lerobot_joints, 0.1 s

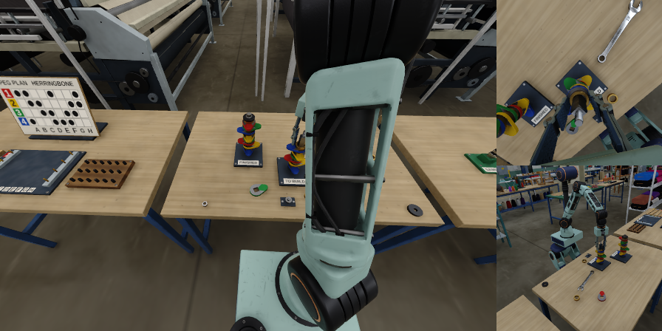R joints -29 24 -44 104 19 60 8, 487 -46 1026, 0 0 -100, -49 -87 0, 47. Torso joints 357. Base. Camera -5 139 1487, 62 3 -78, 5 -100 0
{"j1.pos": -29.2, "j2.pos": 23.5, "j3.pos": -43.8, "j4.pos": 103.8, "j5.pos": 18.7, "j6.pos": 60.2, "j7.pos": 7.9, "grip.pos": 34, "t1.pos": 357.5, "forward.pos": 0.0, "left.pos": 0.0, "turn_left.pos": 0.0}

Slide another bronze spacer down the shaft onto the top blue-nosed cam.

{"j1.pos": -29.2, "j2.pos": 23.7, "j3.pos": -43.7, "j4.pos": 103.8, "j5.pos": 18.8, "j6.pos": 60.2, "j7.pos": 7.9, "grip.pos": 41, "t1.pos": 357.3, "forward.pos": 0.0, "left.pos": -0.2, "turn_left.pos": 0.0}
